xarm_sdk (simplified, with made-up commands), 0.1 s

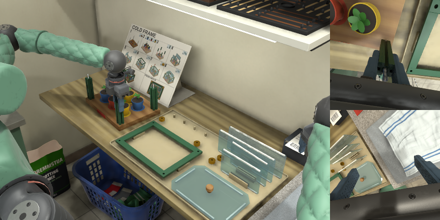R 679 -559 308, 31 14 -94, -27 -94 -23, 110. L 616 261 105, 0 0 -100, -3 -100 0, 24. Base. Camera -43 -835 920, 53 64 -55, 77 -64 0
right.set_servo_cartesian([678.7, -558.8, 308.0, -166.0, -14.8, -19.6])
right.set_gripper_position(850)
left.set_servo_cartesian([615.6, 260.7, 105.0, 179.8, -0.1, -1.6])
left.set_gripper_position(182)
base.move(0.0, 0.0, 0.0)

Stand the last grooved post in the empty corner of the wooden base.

right.set_servo_cartesian([678.7, -558.6, 308.0, -166.0, -14.8, -19.5])
left.set_servo_cartesian([615.4, 260.8, 105.0, 179.8, -0.1, -1.6])
left.set_gripper_position(290)
